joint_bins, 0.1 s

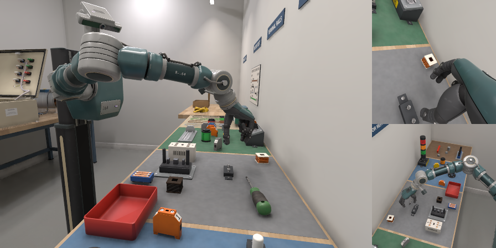R joints 104 31 -112 76 111 -44 -9, 667 -52 113, -1 0 -100, 68 73 -1, 61, tips 15 9 124, 24 85 126, 7 85 126, -10 40 66, -22 39 59. Torso joints 595. Base. Camera 713 -770 302, -30 94 -19, 95 30 0

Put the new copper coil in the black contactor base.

128 113 124 115 122 129 150 162 128 128 128 128 128 128 128 128 128 128 128 128 128 128 128 128 128 128 128
